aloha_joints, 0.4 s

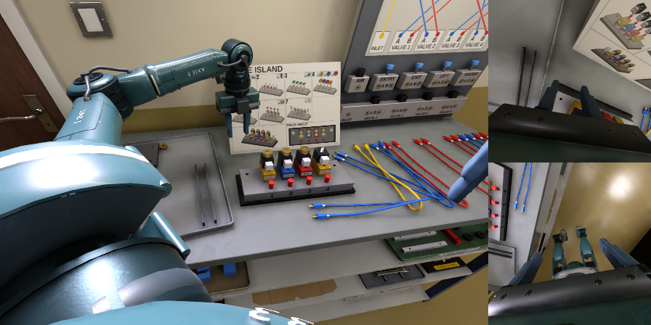R joints 125 25 -89 104 -55 97 -99, 349 -51 1206, 0 0 -100, 0 -100 0, 110. L joints 89 73 -80 89 -91 99 -96, 450 458 1036, 0 0 -100, 92 -38 0, 41. Torso joints 424. Base. Head 46 40. Camera 89 61 1361, 54 55 -64, 72 -70 0
[1.549, 1.275, -1.401, 1.556, -1.584, 1.721, -1.684, 0.37, 2.181, 0.436, -1.555, 1.809, -0.964, 1.694, -1.724, 1.00, 0.424, 0.000, 0.000, 0.000, 0.799, 0.696]

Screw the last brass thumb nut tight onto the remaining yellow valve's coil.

[1.485, 1.459, -1.395, 1.489, -1.590, 1.663, -1.385, 0.37, 2.181, 0.436, -1.555, 1.809, -0.965, 1.694, -1.724, 1.00, 0.424, 0.000, 0.000, 0.000, 0.797, 0.696]
